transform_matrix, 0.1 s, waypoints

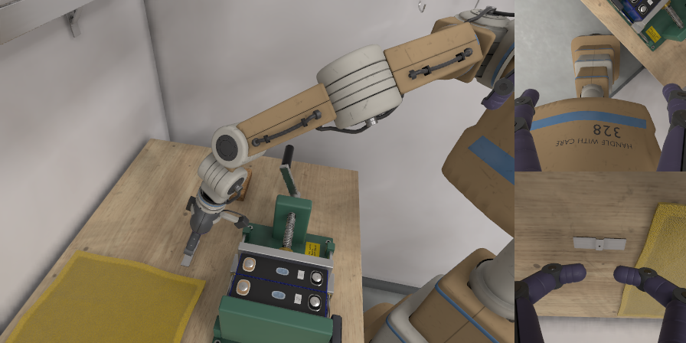R 523 -449 963, 22 -24 -95, 72 69 0, 25, tips 0 -22 130, 0 20 130. L 279 -57 1412, 0 0 -100, 0 -100 0, 126, tips 0 75 146, 0 -74 147. Camera 657 -19 1574, -42 -60 -68, -84 55 3
right matrix: -0.657 0.720 0.225 0.523 0.680 0.694 -0.236 -0.449 -0.326 -0.003 -0.945 0.963; gripper: 0.025; thumb: 0.000 -0.022 0.130; index: 0.000 0.020 0.130
left matrix: 1.000 0.000 -0.002 0.279 0.000 -1.000 0.002 -0.057 -0.002 -0.002 -1.000 1.412; gripper: 0.126; thumb: 0.000 0.075 0.146; index: 0.000 -0.074 0.147

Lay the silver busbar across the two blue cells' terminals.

right matrix: -0.658 0.719 0.224 0.524 0.679 0.695 -0.236 -0.449 -0.326 -0.003 -0.945 0.962; thumb: 0.000 -0.020 0.129
